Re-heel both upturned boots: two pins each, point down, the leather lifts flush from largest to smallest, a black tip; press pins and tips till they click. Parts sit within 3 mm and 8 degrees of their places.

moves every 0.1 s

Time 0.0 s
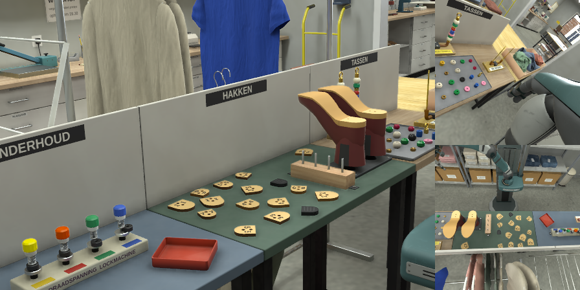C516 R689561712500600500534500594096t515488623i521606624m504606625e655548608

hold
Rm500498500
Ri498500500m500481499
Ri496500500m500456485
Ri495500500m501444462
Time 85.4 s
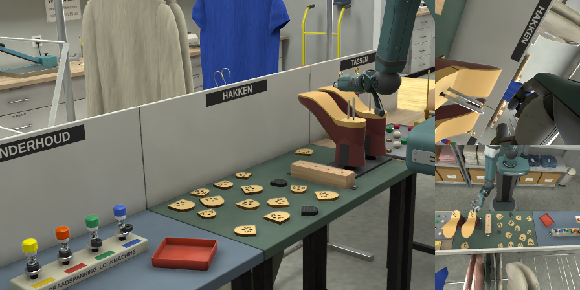C516 R602592707533532589408489538015t518526606i517568608m506543574e622493618

R502497499477506510500
R502497500477507511500
R501497501478509512500
R502497501479510512500
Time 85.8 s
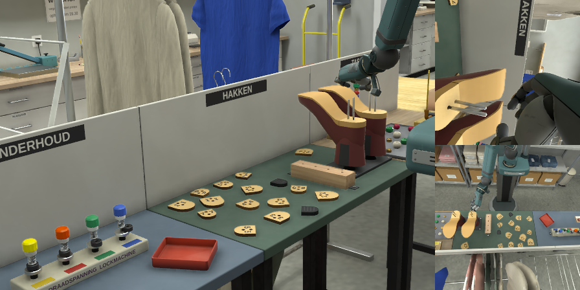C516 R603592706533564569415488551015t518526606i517568608m506543574e626486609

R502498501480511512500
R503498500482513513500
R503498500484515514500
R503499500485516514500
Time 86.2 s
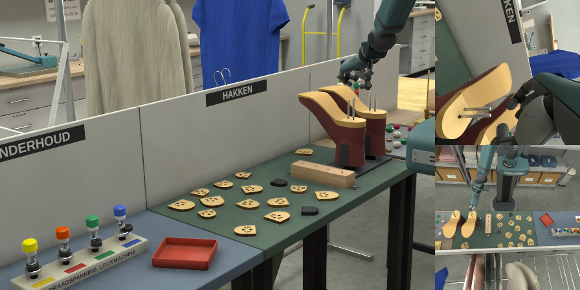C516 R604591705528586543429489570015t518526606i517568608m506543574e628484606

R503499501486516514500
R504500501487517514500
R504501501489519515500
R503501501490520515500
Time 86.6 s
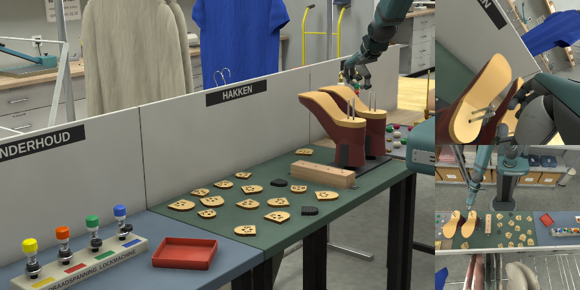C516 R605592705516597519452491587015t518526606i517568608m506543574e629484607

R502502501491520515500
R502503501493519515500
R502503501495517513500
R502502501496515511500
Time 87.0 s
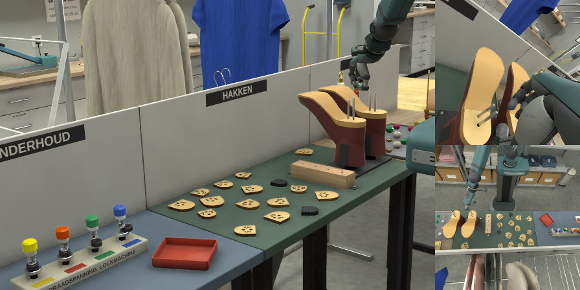C516 R605593704498600506481494598015t518526606i517568608m506543574e629485608

R502502501497510508500
R501501500499506504500
hold
hold
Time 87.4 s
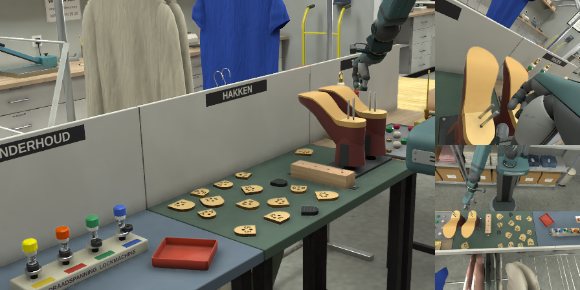C516 R605594704490599504491495600015t518526606i517568608m506543574e630485609

R500500500500500500500i503494502
Ri503492503
Ri503492502
Ri501492502
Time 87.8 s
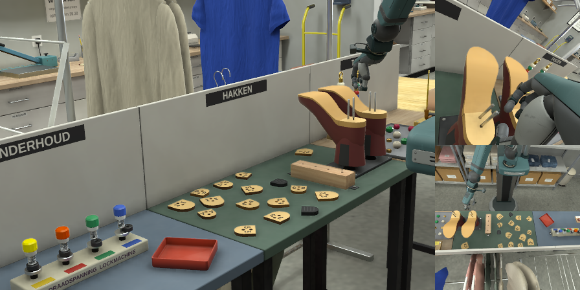C516 R605594704490599504492495600012t518526606i520561610m506543574e630485609

Ri501493502
Ri500496502
Ri500500503
Ri500502504
Ri500503504
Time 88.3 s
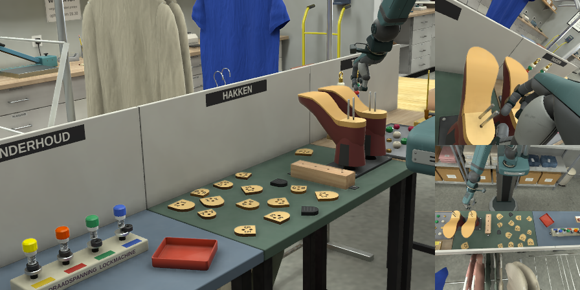C516 R605594704490599504491495600010t517525606i521558617m506543574e630485609

Ri500503504
Ri500504503
Ri500504503
R500501500i500504503
R499505500i500504503
R498508500i500504503
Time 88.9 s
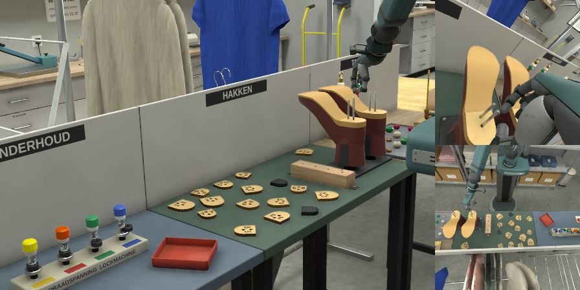C516 R605595704490599504491495600014t518525606i521565622m506543574e630485609

R498508500i500504503
R499507500i500504502
R500506500i500504502
R500507500i500504502
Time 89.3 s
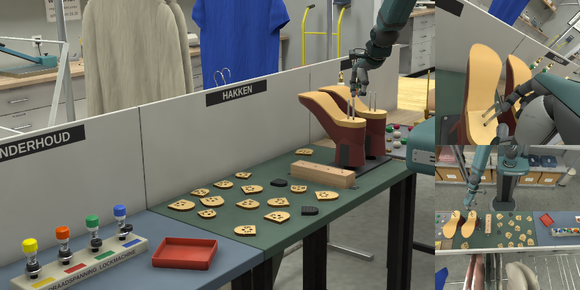C516 R605597705490599504491495599016t518525606i521569624m506543574e629486611

R500509500i500504502
R500511499i500504502
R500513499i500504502
R500514499
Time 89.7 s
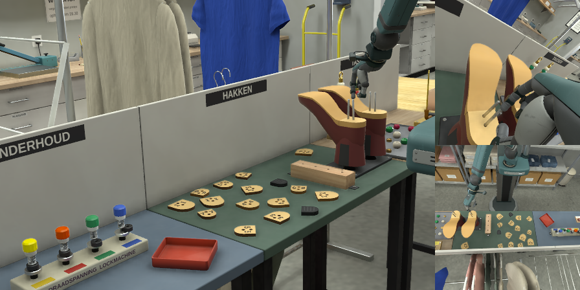C516 R605599705490599506491493599017t517525606i521571626m506543574e629487612

R500515499
Ri501504500
Ri502505499
hold
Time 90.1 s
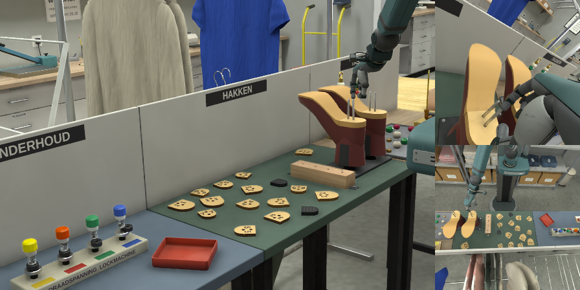C516 R605599705489599507492492599017t517525606i521572624m506543574e629487612

hold
hold
R499508499i500499502
R499502499i499494501
R499493499i499492501
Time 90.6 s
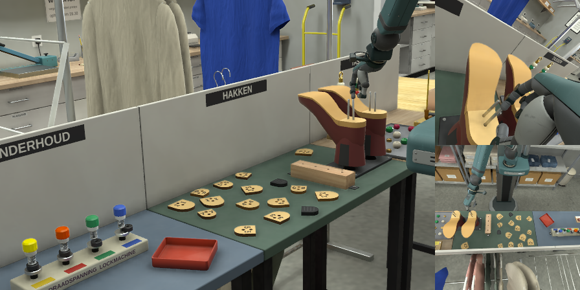C516 R605599705490599506492493599017t517525606i522571624m506543574e629487612

R498484498498499499500i498492501
R490476495499497499500i499500501
R479475489499495499500i500505500
R462482482498491499500
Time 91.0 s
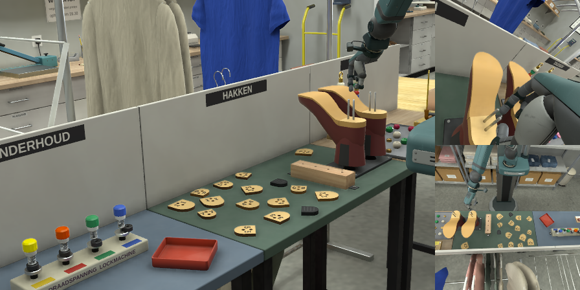C516 R602592703491599504488495599014t517525606i520565626m506543574e629484606

R447490475498488499500i501505500
R441494470498486499500
R441495466498486498500
R442496463498485498500
